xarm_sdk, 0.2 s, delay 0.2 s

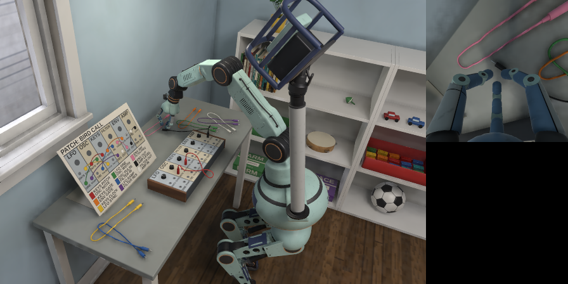R 529 -314 788, 26 2 -96, -96 -8 -26, 18, tips 0 -17 147, 15 8 146, -14 8 147. Base. Camera 166 1193 1787, 6 -81 -58, -99 -12 7
arm.set_servo_cartesian([528.6, -314.1, 787.6, -164.7, 0.0, -85.2])
arm.set_gripper_position(105)
arm.move_thumb(0.0, -16.8, 146.6)
arm.move_index(14.9, 8.3, 146.3)
arm.move_middle(-14.4, 8.1, 146.6)
base.move(0.0, 0.0, 0.0)

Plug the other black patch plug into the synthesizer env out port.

arm.set_servo_cartesian([530.5, -321.1, 758.2, -164.6, -0.2, -85.2])
arm.set_gripper_position(107)
arm.move_thumb(0.0, -16.7, 146.6)
arm.move_index(15.0, 8.3, 146.2)
arm.move_middle(-13.9, 7.8, 145.9)
base.move(-0.1, 0.0, 0.0)
